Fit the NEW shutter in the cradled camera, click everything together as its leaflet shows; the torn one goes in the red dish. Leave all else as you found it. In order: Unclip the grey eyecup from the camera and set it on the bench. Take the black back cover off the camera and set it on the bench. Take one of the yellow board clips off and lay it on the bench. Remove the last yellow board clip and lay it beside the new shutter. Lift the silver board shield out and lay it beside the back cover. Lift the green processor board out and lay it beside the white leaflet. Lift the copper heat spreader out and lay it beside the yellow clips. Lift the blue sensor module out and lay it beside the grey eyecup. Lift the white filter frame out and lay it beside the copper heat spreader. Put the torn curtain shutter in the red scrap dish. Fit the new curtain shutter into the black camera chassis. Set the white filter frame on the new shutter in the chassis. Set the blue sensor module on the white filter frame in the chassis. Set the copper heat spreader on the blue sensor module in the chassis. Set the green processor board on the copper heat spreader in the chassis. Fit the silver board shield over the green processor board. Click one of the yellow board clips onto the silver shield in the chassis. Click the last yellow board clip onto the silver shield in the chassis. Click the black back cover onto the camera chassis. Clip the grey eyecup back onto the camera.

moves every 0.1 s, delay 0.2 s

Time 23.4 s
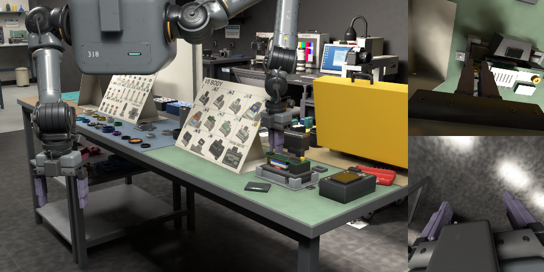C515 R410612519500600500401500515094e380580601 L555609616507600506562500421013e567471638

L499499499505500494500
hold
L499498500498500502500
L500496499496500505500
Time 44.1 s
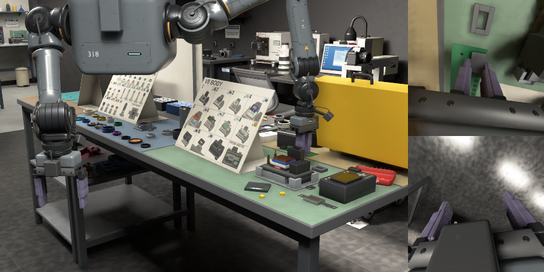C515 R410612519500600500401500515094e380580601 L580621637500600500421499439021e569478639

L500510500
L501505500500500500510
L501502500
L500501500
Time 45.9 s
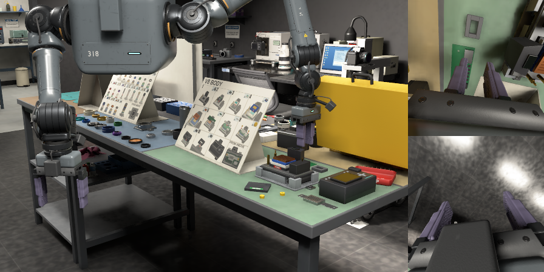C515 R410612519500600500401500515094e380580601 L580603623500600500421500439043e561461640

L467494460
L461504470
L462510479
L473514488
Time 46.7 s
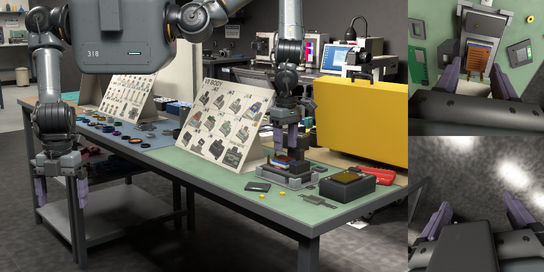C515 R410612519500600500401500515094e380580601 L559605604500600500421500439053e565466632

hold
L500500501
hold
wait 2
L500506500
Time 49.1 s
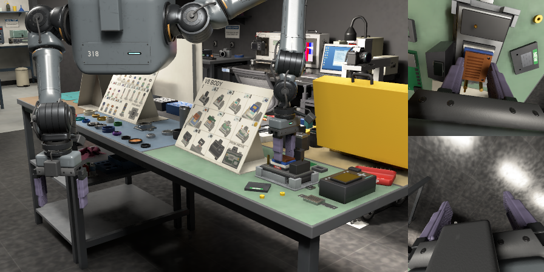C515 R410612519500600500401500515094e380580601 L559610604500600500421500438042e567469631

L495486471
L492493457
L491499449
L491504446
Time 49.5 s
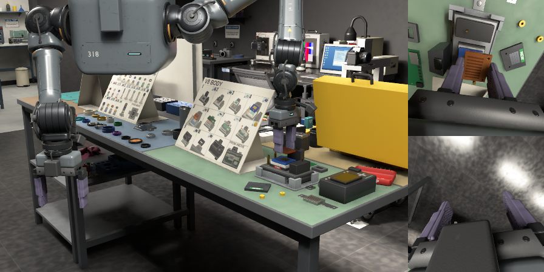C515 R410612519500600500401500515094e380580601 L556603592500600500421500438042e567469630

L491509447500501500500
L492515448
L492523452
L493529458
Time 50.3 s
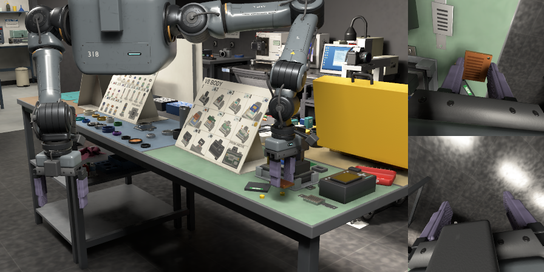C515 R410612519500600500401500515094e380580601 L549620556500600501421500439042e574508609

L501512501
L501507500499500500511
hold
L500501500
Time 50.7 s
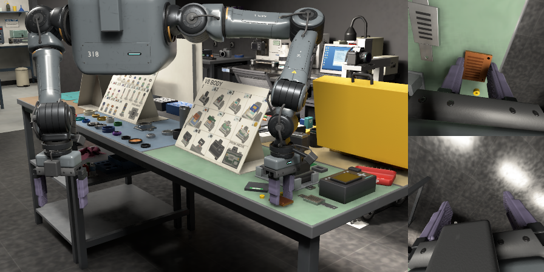C515 R410612519500600500401500515094e380580601 L549628555500600500421500439042e574512607

hold
hold
hold
hold
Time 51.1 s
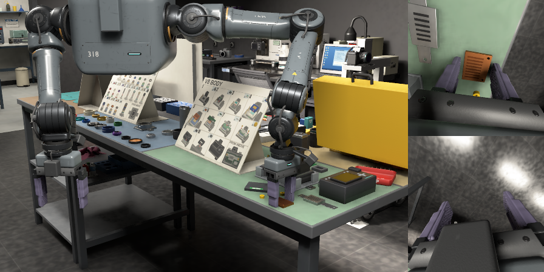C515 R410612519500600500401500515094e380580601 L549628555500600500421500439053e574512607

hold
L500494500
L500486501
L501474504
L502464509
L504461519
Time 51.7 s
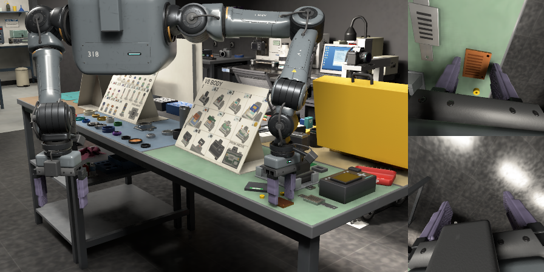C515 R410612519500600500401500515094e380580601 L549622556500600500421500439053e574507609

L505465530501500500503e497452522
L506471539e493451526
L507476543
L507482546
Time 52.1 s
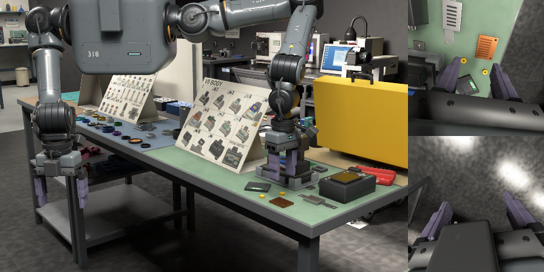C515 R410612519500600500401500515094e380580601 L551608565500600500421500439053e573486618

L508486547
L508491549
L508496548
L507503542500499500500
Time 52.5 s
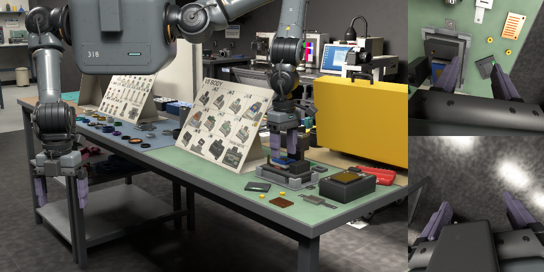C515 R410612519500600500401500515094e380580601 L556600588500600500421500439056e566468629

L505509534
L503512521
L502511510
L501508503
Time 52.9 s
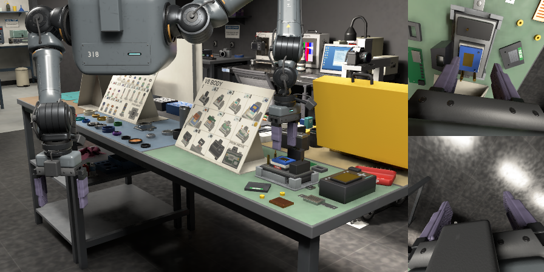C515 R410612519500600500401500515094e380580601 L558603603500600500421500438056e564465633

L500505500
hold
hold
L500500500
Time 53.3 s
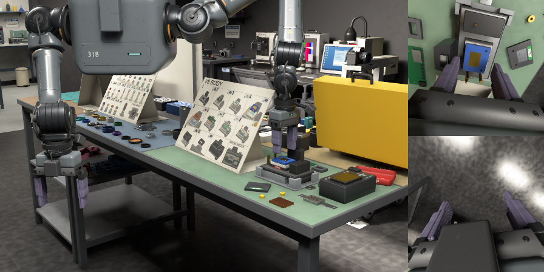C515 R410612519500600500401500515094e380580601 L559606604500600500421500438056e565467633

hold
L500501500
L500505500
L500509500
L500513500
L500515500
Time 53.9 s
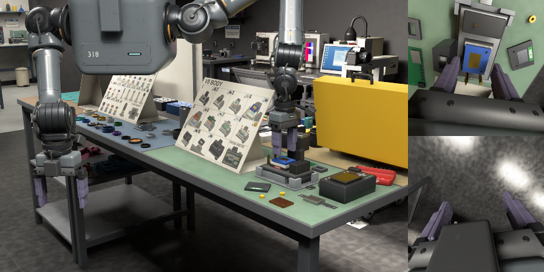C515 R410612519500600500401500515094e380580601 L559608604500600500421500438056e566468632

L500513500
L500510500500500500460
L500506500500500500460
L500502500500500500460
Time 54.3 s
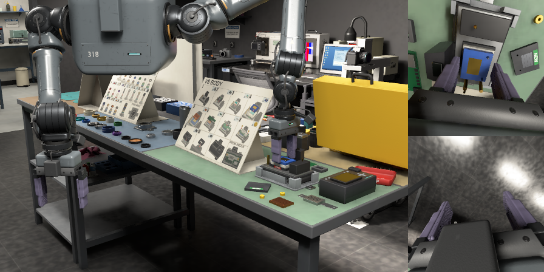C515 R410612519500600500401500515094e380580601 L559614604500600500421500438056e569473629

hold
hold
L500500500500500500490
L500500500500500500490
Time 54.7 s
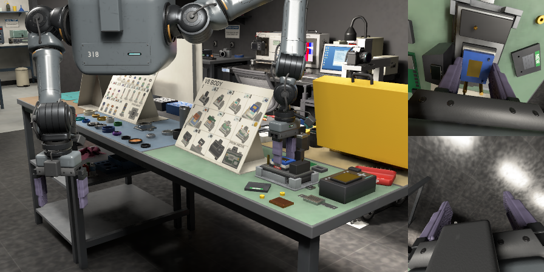C515 R410612519500600500401500515094e380580601 L559614604500600500421500438047e569474629

L500500500500500500490
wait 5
L500493500e498495507
L500485500
L501479500
L505475500
L518475501
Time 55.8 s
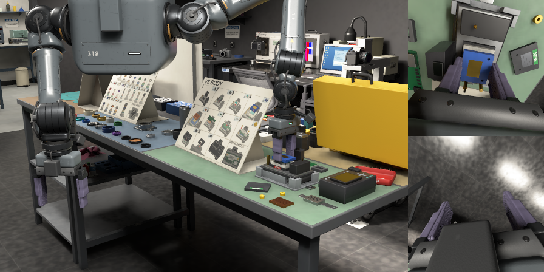C515 R410612519500600500401500515094e380580601 L559608604501600500421501438047e567469632

L534479501
L545488502
L550498502500501500500
L550510502
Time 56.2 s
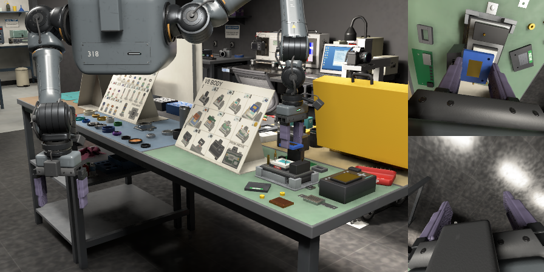C515 R410612519500600500401500515094e380580601 L569600604500600500421500438047e562462636

L547520501
L537532501
L528541500
L517543500
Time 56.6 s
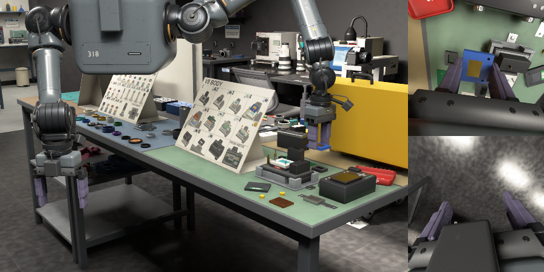C515 R410612519500600500401500515094e380580601 L590606604500600500421500439047e568471631

L507539500
L502530500
L500520500
L500511500
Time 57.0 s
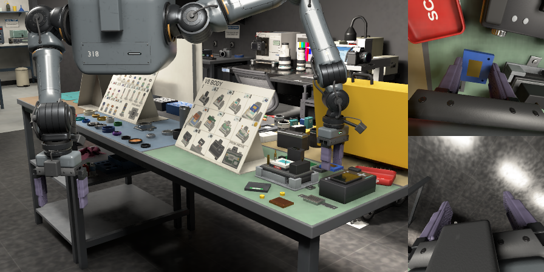C515 R410612519500600500401500515094e380580601 L597624604500600500421500439047e573485624

L500506499500500500510
L500503500500500500509
hold
L500501500
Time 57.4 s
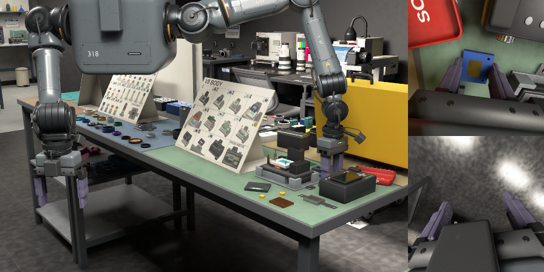C515 R410612519500600500401500515094e380580601 L597628604500600500421500439047e574488623

L500501500
hold
hold
hold
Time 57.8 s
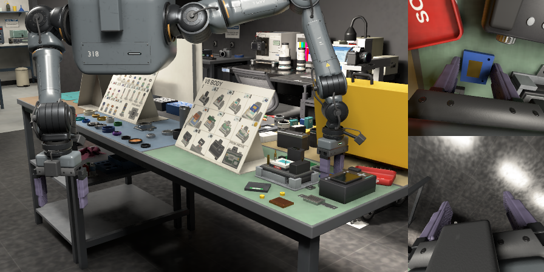C515 R410612519500600500401500515094e380580601 L597629604500600500421500439056e574489623

L500493500
L499484500e497488509
L498472500
L495462500
L487456500
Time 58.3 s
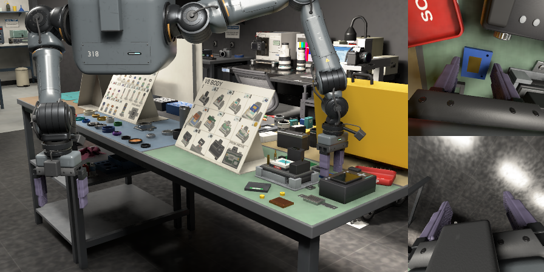C515 R410612519500600500401500515094e380580601 L596619604501600500421501439056e572483627

L477457499500500501503
L466466499
L458475499
L452486498
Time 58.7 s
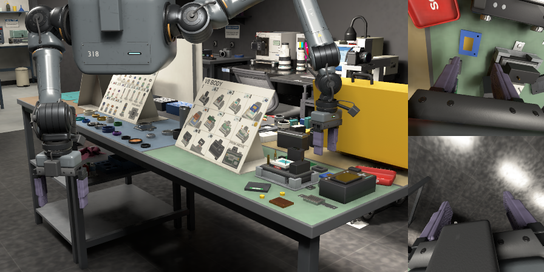C515 R410612519500600500401500515094e380580601 L587604604500600500421500439056e565467633

L450495499
L454504499500499500500e500501503
L462509499e505508500
L475511499
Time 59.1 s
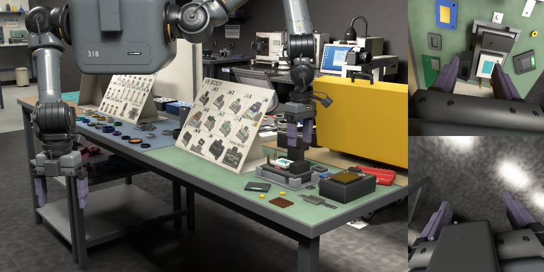C515 R410612519500600500401500515094e380580601 L566601604501600500421500439059e562462635

L488511499
L496509500
L499505500
L500502500
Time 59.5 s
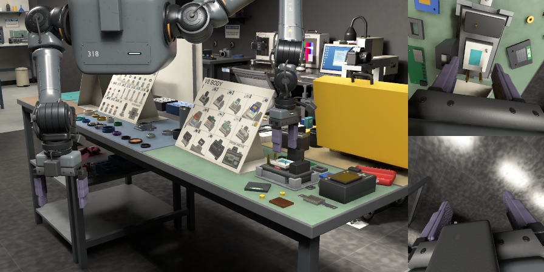C515 R410612519500600500401500515094e380580601 L559605604500600500421500438059e565466634

hold
hold
L500506500
L500512500
L499517500
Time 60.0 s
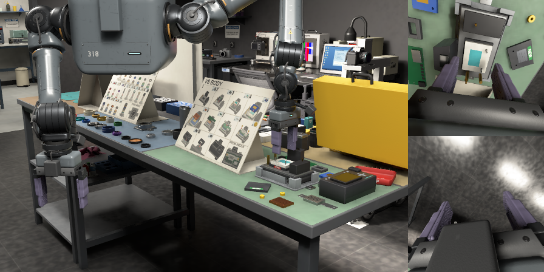C515 R410612519500600500401500515094e380580601 L559607604500600500421500438059e566468633

L500518500
L500516500
L500512499500500500460
L500507500500500500460
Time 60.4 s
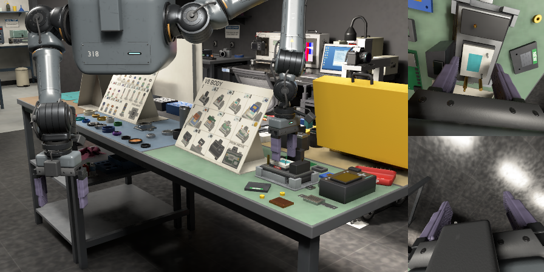C515 R410612519500600500401500515094e380580601 L559613604500600500421500438059e569474630

L500503500500500500460
L500501500
L500500500500500500460
L500500500500500500490
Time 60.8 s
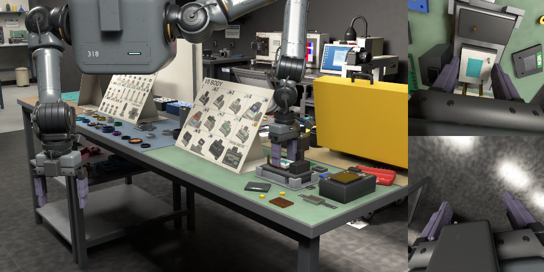C515 R410612519500600500401500515094e380580601 L559616604500600500421500438052e570476629

L500500500500500500490
L500500500500500500490
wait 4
L500494500
L500486500
L500478500
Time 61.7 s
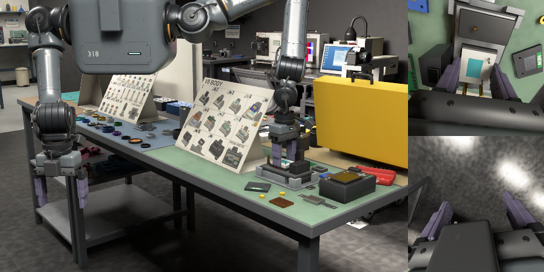C515 R410612519500600500401500515094e380580601 L559615604500600500421500438052e569475629

L500475498
L501476490
L502481479
L503488465
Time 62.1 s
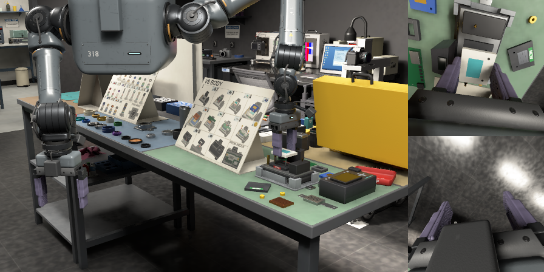C515 R410612519500600500401500515094e380580601 L559605602500600500421500438052e565467633

L505494453e509516488
L505500448500501500500e513525483
L505504447
L505508448
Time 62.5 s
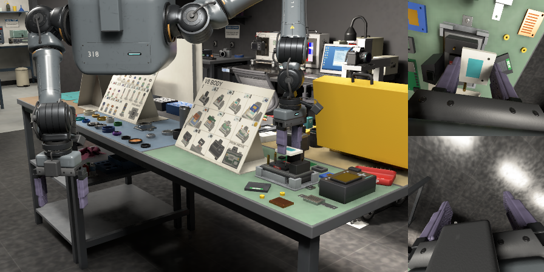C515 R410612519500600500401500515094e380580601 L560602583500600500421500439052e568472628

L506511449
L505514450
L505518451
L505524454
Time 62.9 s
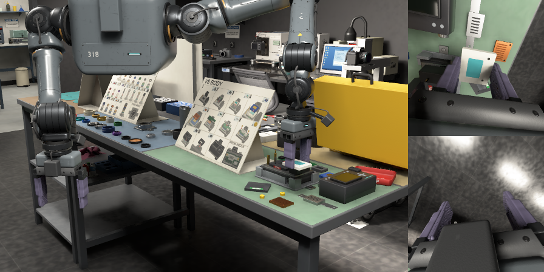C515 R410612519500600500401500515094e380580601 L562607558500600500421500439052e573489616

L504529459
L503532469
L502532480
L502527490
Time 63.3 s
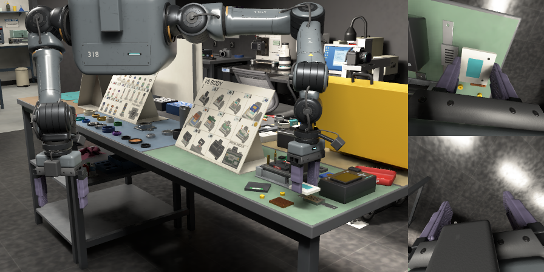C515 R410612519500600500401500515094e380580601 L563619543499600501421500439052e573513606

L501519497
L501511500
L500507500499500500510
L500504500500500500507
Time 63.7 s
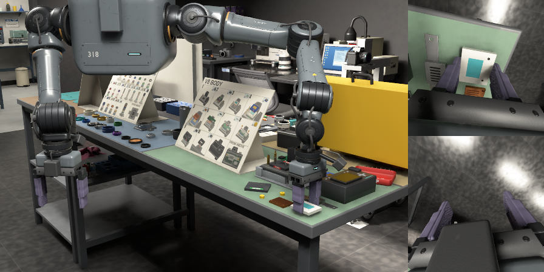C515 R410612519500600500401500515094e380580601 L563628541500600500421500439052e572521603

hold
hold
hold
L500500500
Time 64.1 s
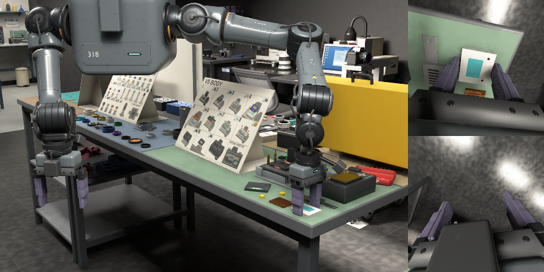C515 R410612519500600500401500515094e380580601 L563629541500600500421500439060e572522603

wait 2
L500492500
L500484502
L499474511501500501500
L497467524502500502503
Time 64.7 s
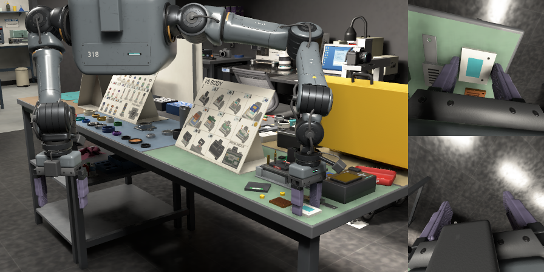C515 R410612519500600500401500515094e380580601 L563625541500600500421500439059e572519604

L496466536504500503500
L495470545505500504504
L494475549505500505500e498450522
L493478552506500505500
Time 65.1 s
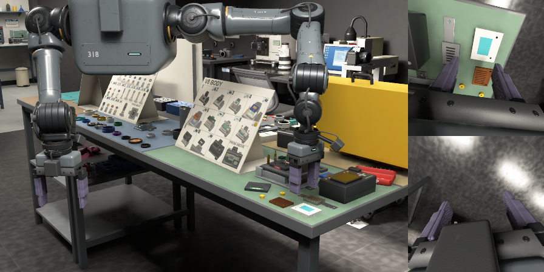C515 R410612519500600500401500515094e380580601 L562613553497600504421500439059e574499611

L493482553506500506500
L493485555506500506500
L493487555506499505500
L493490554506499505500
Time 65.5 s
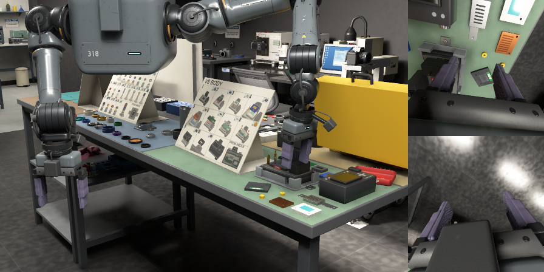C515 R410612519500600500401500515094e380580601 L560603578489598514421500439063e571480621

L494496551506500505500
L495502544505500504500
L496508529503500503500
L498511515
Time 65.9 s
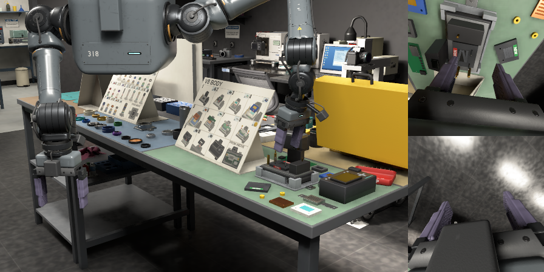C515 R410612519500600500401500515094e380580601 L558601598484596521421500439063e568470627

L499509506501500501500
L500505501501500500500
L501503500
hold
